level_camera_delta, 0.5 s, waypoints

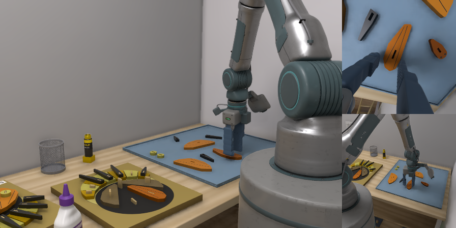R 231 436 1288, 5 100 7, 62 -8 78, 46. Base. Camera 472, 0 24 97, 100 0 0

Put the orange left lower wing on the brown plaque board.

R504515501500499501500 B500500500
